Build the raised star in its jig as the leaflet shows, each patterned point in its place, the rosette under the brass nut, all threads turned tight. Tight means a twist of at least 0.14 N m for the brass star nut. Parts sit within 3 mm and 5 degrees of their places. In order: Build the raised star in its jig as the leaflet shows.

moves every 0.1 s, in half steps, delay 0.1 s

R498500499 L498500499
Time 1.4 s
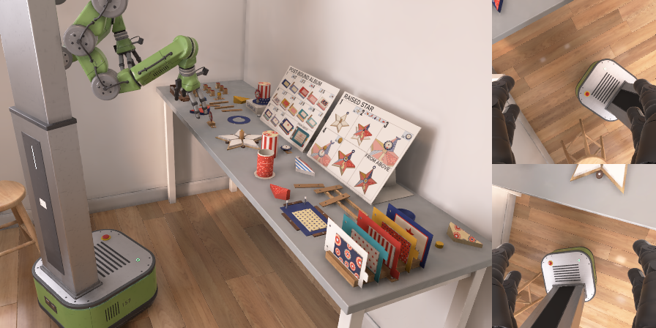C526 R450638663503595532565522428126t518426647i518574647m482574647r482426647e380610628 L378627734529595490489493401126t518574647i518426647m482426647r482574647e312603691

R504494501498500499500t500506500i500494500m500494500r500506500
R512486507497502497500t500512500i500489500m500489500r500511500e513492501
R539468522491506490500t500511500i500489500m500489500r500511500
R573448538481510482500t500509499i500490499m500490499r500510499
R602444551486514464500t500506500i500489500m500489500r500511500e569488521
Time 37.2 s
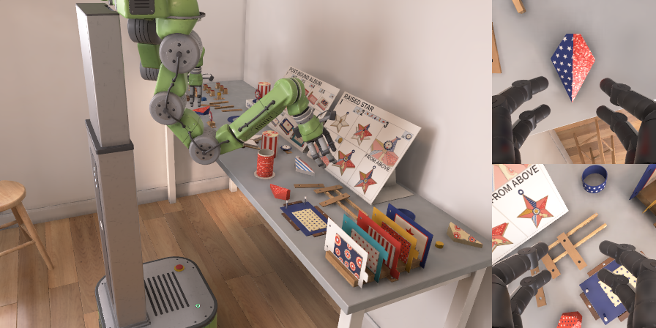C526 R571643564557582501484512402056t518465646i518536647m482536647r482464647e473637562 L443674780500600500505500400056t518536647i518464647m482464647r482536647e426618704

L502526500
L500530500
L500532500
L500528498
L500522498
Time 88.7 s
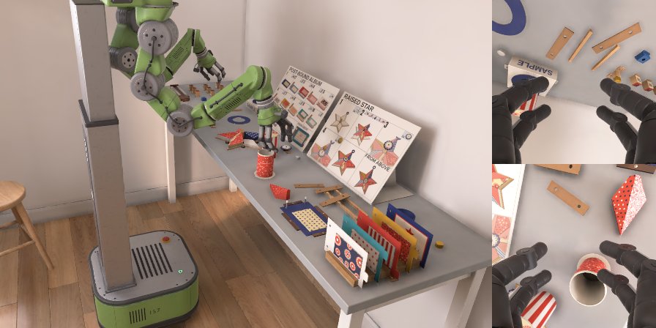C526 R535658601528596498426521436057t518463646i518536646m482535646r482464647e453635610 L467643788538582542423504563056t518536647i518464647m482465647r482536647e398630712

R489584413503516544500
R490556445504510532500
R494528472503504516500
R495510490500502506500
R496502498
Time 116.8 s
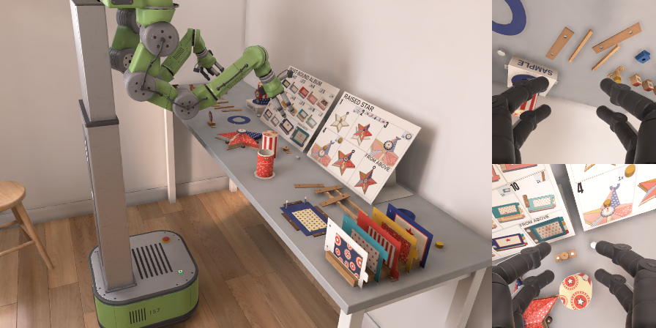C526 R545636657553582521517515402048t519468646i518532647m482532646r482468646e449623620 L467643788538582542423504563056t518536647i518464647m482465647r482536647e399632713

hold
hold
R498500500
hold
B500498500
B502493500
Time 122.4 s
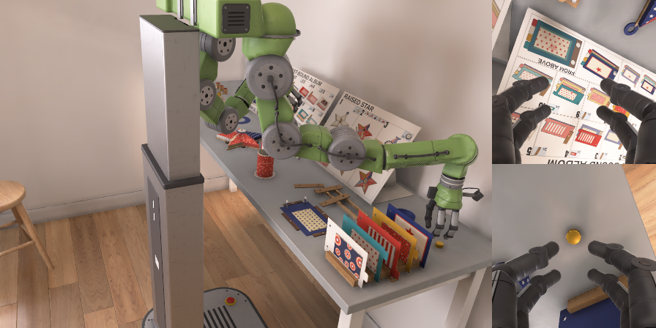C526 R645674512500600500490500400032t519476647i518524647m482524647r482476647e568613512 L550643686538582542422504563056t518536647i518464647m482465647r482536647e482632611

hold
hold
hold
R498498502
hold
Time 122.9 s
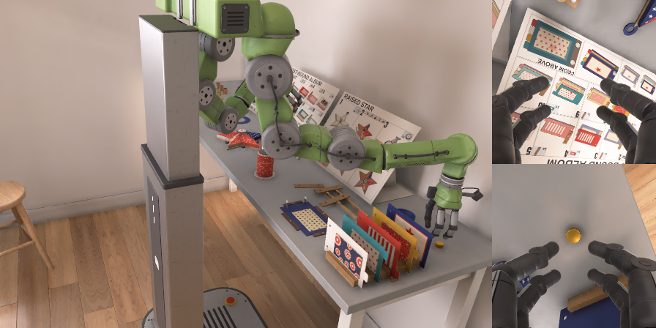C526 R645674512500600500490500400032t519476647i518524647m482524647r482476647e568612512 L550643686538582542422504563056t518536647i518464647m482465647r482536647e483632611

hold
hold
hold
R498504500
R498510500
R498518500
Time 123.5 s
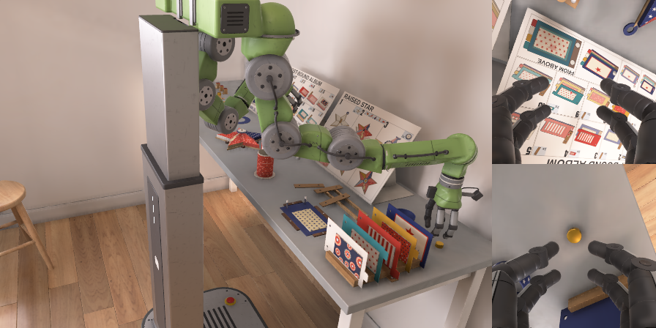C526 R645674512500600500490500400032t519476647i518524647m482524647r482476647e568613512 L550643686538582542422504563056t518536647i518464647m482465647r482536647e483632611

R498526498
R498532498
R498532500498502498500
R498528500
R498522500500500498500
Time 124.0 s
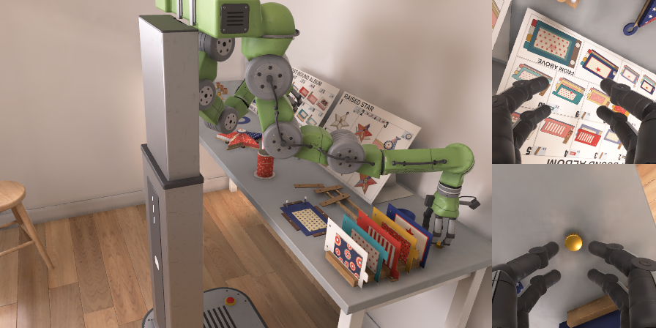C526 R645683512500600499489499401032t519476647i518524647m482524647r482476647e568616512 L550643686538582542422504563056t518536647i518464647m482465647r482536647e483632611

R498512500
R498506498
hold
hold
hold
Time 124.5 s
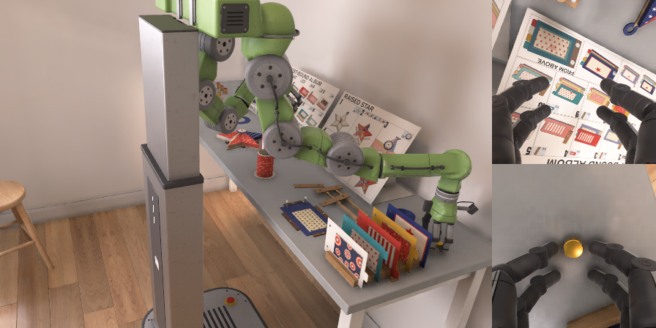C526 R645685512500600500490500401032t519476647i518524647m482523647r482476647e568617512 L550643686538582542422504563056t518536647i518464647m482465647r482536647e482632611

Rt500506500i500495500m500494500r500505500
hold
Rt500506500i500495500r500505500
Rt500505500i500495500m500494500r500506500
Ri500495500r500505500
Rt500503499i500496499m500496499r500503499
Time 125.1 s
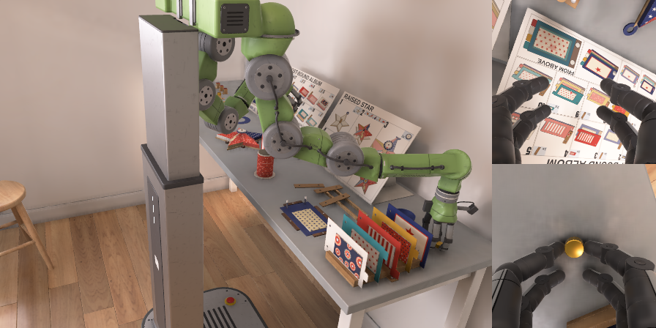C526 R645685512500600500490500401019t519483647i518518647m482516647r482482647e568617512 L550643686538582542422504563056t518536647i518464647m482465647r482536647e483632611

Rt500507497i500490496m500492496r500508497
Rt500511495i500485493m500487494r500512494
R498496500i500485494r500511495
R498494500t500511495i500485494r500508497
R498488500r500505498
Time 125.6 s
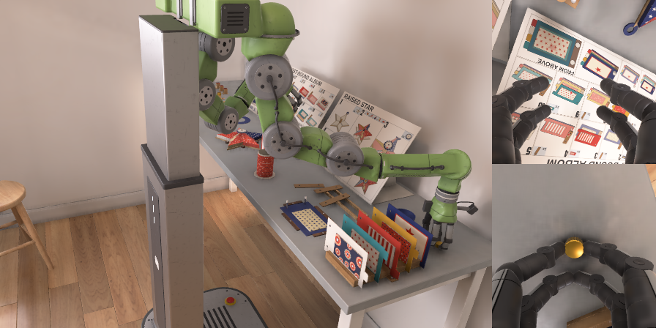C526 R645685512500600500490500401016t519485646i518517646m482505642r482493643e568617512 L550643686538582542422504563056t518536647i518464647m482465647r482536647e483632611

R498480500
R498472500
R500466500
R498466500
R498470500
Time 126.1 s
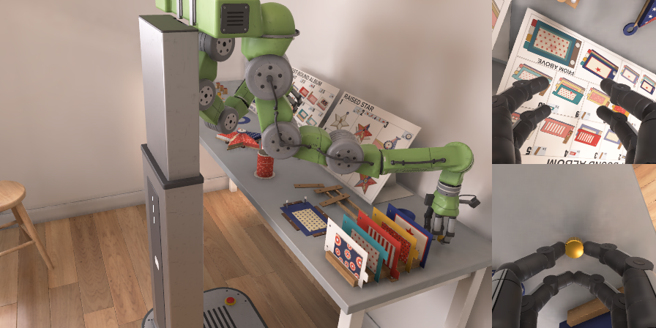C526 R645679512501600500490500401016t519485646i518517646m482506643r482493643e568615512 L550643686538582542422504563056t518536647i518464647m482465647r482536647e482632611

R498478500
R498484500
R498490500
hold
hold
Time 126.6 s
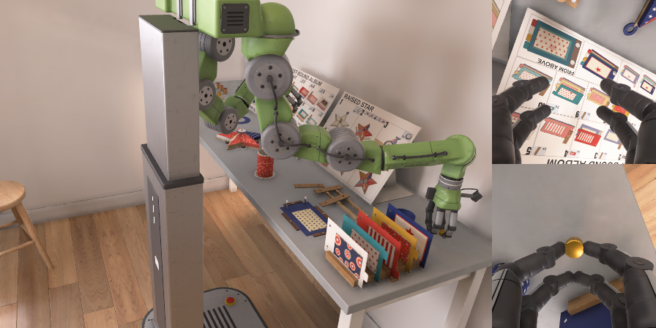C526 R645675512500600500490500401016t519485646i518517646m482506643r482493643e568613512 L550643686538582542422504563056t518536647i518464647m482465647r482536647e483632611

hold
R496492506502498496500
R493480517501496488500
R485454539504488472500
R473428566505480458500
R461408595503472454500
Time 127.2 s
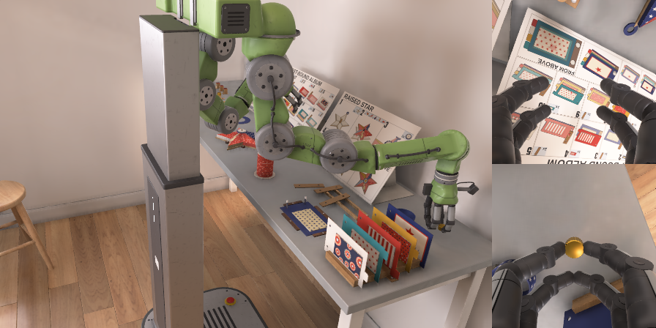C526 R645670516511599502494502400016t519485646i518517646m482506643r482493643e561616513 L550643686538582542422504563056t518536647i518464647m482465647r482536647e482632611

R450404618501466460500
R445424624500464476500
R438452623499462490500
R434478619500460496500
R428492613502460496500
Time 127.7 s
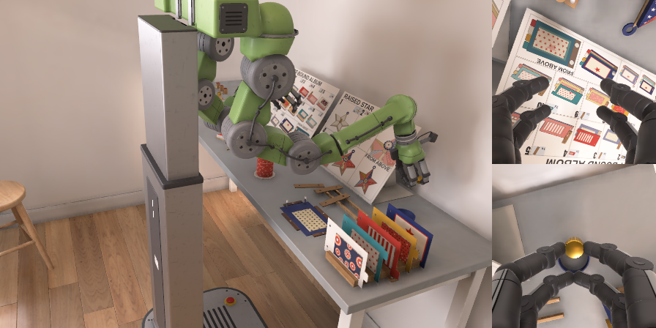C526 R632650546537592510524501403016t519485646i518517646m482506643r482493643e540620519 L549643687538582542422504562056t518536647i518464647m482465647r482536647e483632611

R419498602507462487500
R416500592513462479500
R425502573513468479500
R440502554509476481500
R462502533505486488500
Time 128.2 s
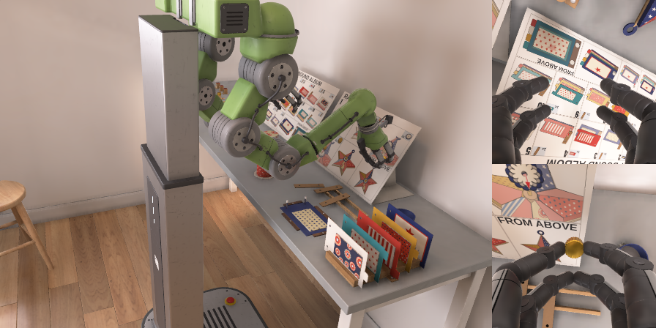C526 R613649572543586528555500416016t519485646i518517646m482506643r482493643e525626518 L549643687538582542422504563056t518536647i518464647m482465647r482536647e483632611

R481502517502492494500
hold
hold
hold
hold
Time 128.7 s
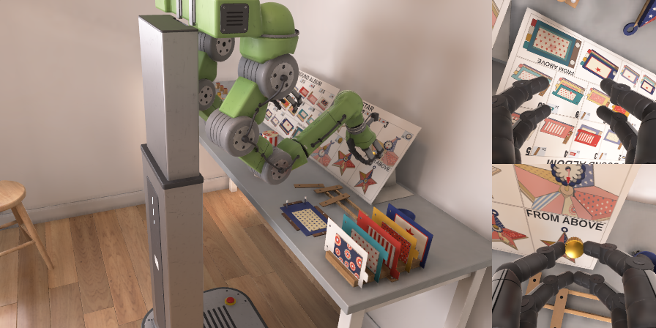C526 R608649577546582533560498420016t519485646i518517646m482506643r482493643e521628515 L550643687538582542422504563056t518536647i518464647m482465647r482536647e483632611

hold
hold
hold
R498498498
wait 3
B500502500
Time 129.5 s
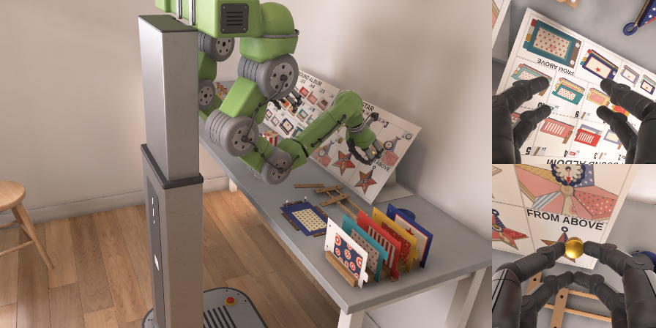C526 R607649577546582533560498420016t519485646i518517646m482506643r482493643e520628515 L550643687538582542422504563056t518536647i518464647m482465647r482536647e483632611

B498507500
B496514500
B494521500
B493529500
B491536500
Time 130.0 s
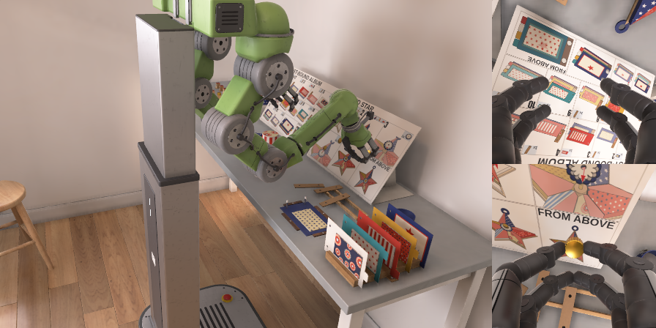C526 R602649583546582533560498420016t519485646i518517646m482506643r482493643e515627522 L544643693538582542422504563056t518536647i518464647m482465647r482536647e477632618

B489542500
B488547499
B487552499
B485557500
B484561500
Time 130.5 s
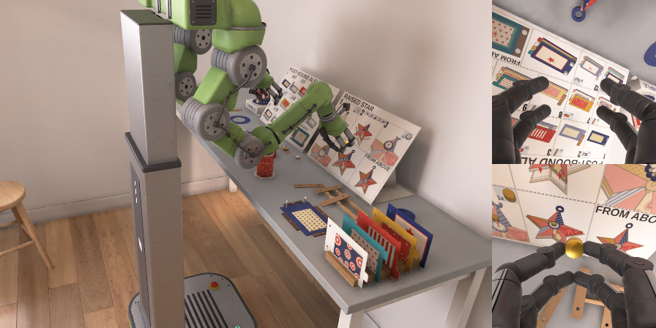C526 R587649601546582533560498420016t519485646i518517646m482506643r482493643e502628538 L530643711538582542422504563056t518536647i518464647m482465647r482536647e464632634

B483563500
B483565500
B483567500
B483568499
B483566499
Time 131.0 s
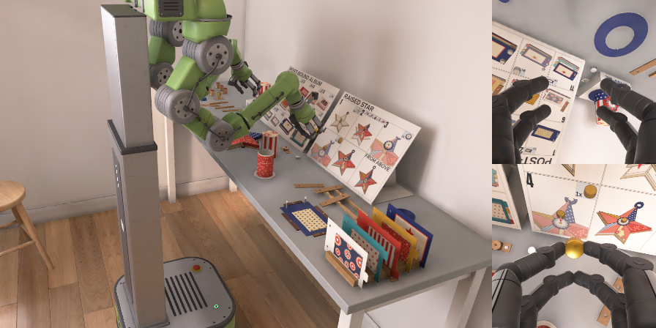C526 R565649629546582533560498420016t519485646i518517646m482506643r482493643e480628565 L507643739538582542422504563056t518536647i518464647m482465647r482536647e442632661

B483564499
B483563500
B484560500
B486556500
B487551500
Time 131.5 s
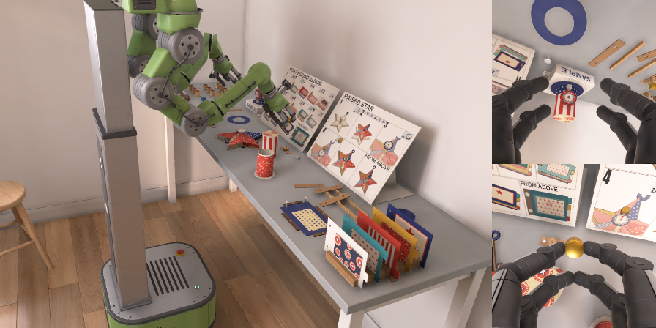C526 R541649659546582533560498420016t519485646i518517646m482506643r482493643e454628597 L483643769538582542422504563056t518536647i518464647m482465647r482536647e417632693

B488546500
B490540499
Rt500510496i500484494 B491534499
B493527500
B495520500
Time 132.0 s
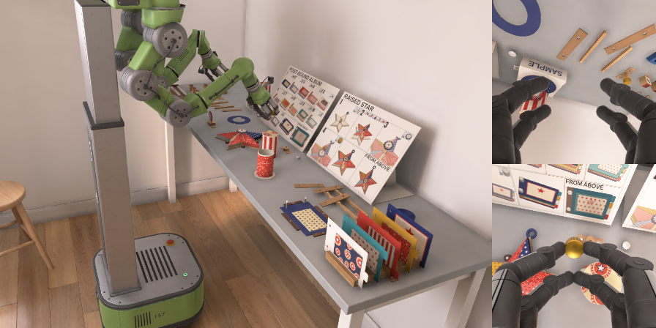C526 R529649674546582532560498420016t519485646i518517646m482506643r482493643e443628611 L472643784538582542422504563056t518536647i518464647m482465647r482536647e405632707

B497512500
hold
R502500494
hold
hold
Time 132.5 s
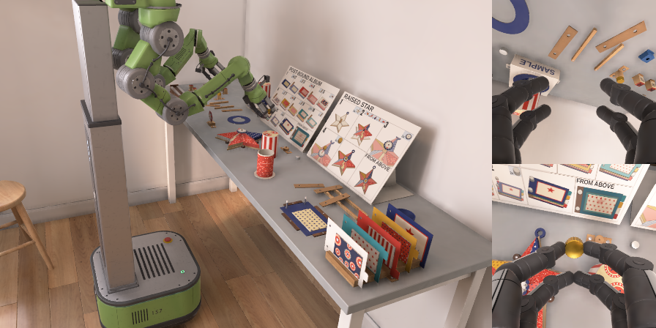C526 R526649677546582533560498420016t519485646i518517646m482506643r482493643e439628616 L469643787538582542422504563056t518536647i518464647m482465647r482536647e401632712

hold
hold
R492498503496498502500
R486500507492494505500
R467502519481482513500
